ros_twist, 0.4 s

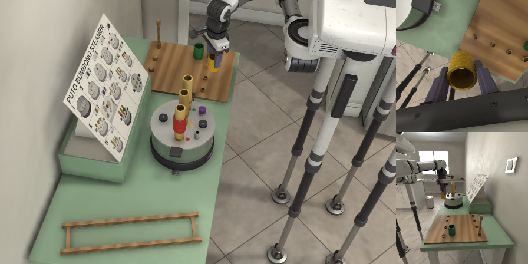R 535 -60 221, 0 -1 -100, 59 -81 1, 42. Base. Camera 437 1314 1481, 6 -63 -77, -99 -16 5

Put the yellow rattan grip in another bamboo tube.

twist: {linear: {x: 0.037, y: 0.167, z: 0.152}, angular: {x: 0.00, y: 0.00, z: 0.00}}
gripper: {position: 0.032}
cmd_vel: {linear: {x: 0.000, y: 0.000}, angular: {z: 0.000}}
